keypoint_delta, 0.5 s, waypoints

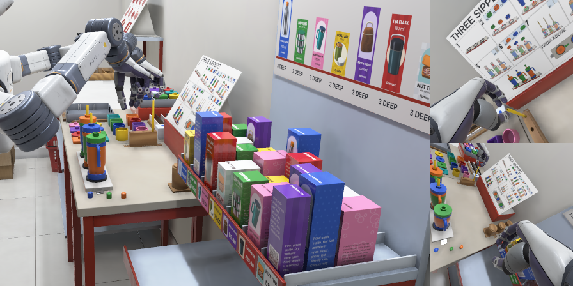R -218 308 1326, 0 100 0, 52 0 85, 24, tips 15 27 125, 24 66 125, 6 66 125, -10 40 66, -21 39 59. L -223 410 1945, 0 100 0, -95 0 -31, 15, tips 15 -32 124, 23 -62 125, 6 -62 125, -10 -41 66, -21 -39 60. Base. Camera 1471, 1 29 96, 100 -5 0

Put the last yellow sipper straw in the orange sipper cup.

R500500500498501496503501503t500500500i500500500m500500500r500500500l500500500 L498530499496501499504501502t500500501i500500500m500500500r500500500l500500500
